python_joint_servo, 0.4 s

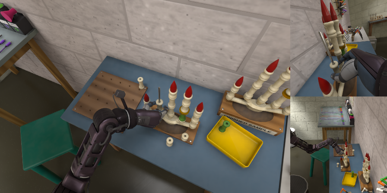R joints 40 0 33 91 -55 -68 95, 554 -481 121, 71 -41 -57, -50 -87 0, 17, tips 13 19 105, 13 60 106, 6 36 62, -8 34 55, -18 33 49. Torso joints 571. Base. Camera 270 -460 672, 51 4 -86, -6 -100 -8
arm.servo_j([0.699, 0.004, 0.573, 1.588, -0.960, -1.185, 1.665])
arm.gripper.move(0.017)
arm.move_thumb(0.013, 0.019, 0.105)
arm.move_index(0.013, 0.060, 0.106)
arm.move_middle(0.006, 0.036, 0.062)
arm.move_ring(-0.008, 0.034, 0.055)
arm.move_little(-0.018, 0.033, 0.049)
torso.move(0.571)
base.move(0.000, 0.000, 0.000)

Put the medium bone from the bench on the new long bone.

arm.servo_j([0.648, -0.028, 0.571, 1.702, -0.943, -1.217, 1.620])
arm.move_thumb(0.013, 0.018, 0.105)
arm.move_middle(0.006, 0.036, 0.061)
arm.move_little(-0.018, 0.032, 0.050)
